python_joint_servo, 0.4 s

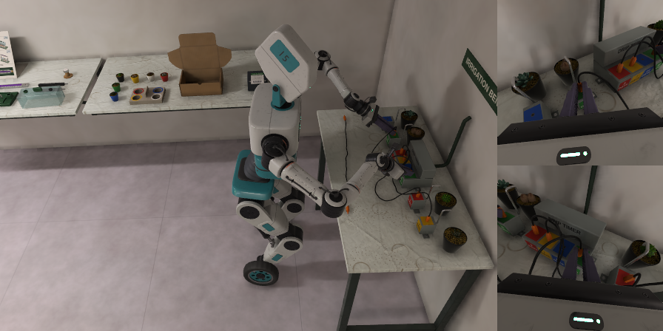R joints 81 43 -86 102 -130 45 44, 636 -87 85, 69 39 -61, 50 -87 0, 12. L joints 95 57 -108 119 -153 47 78, 598 190 85, 82 -21 -53, -25 -97 -1, 12. Torso joints 281. Base. Camera 171 -1424 1426, -13 70 -71, 99 13 -6
right.servo_j([1.412, 0.742, -1.506, 1.778, -2.272, 0.793, 0.759])
right.gripper.move(0.012)
left.servo_j([1.653, 0.999, -1.887, 2.077, -2.670, 0.822, 1.355])
left.gripper.move(0.012)
torso.move(0.281)
base.move(0.000, 0.000, 0.000)

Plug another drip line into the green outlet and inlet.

right.servo_j([1.389, 0.714, -1.531, 1.732, -2.257, 0.798, 0.745])
right.gripper.move(0.000)
left.servo_j([1.631, 0.969, -1.928, 2.033, -2.653, 0.802, 1.360])
left.gripper.move(0.000)
torso.move(0.282)
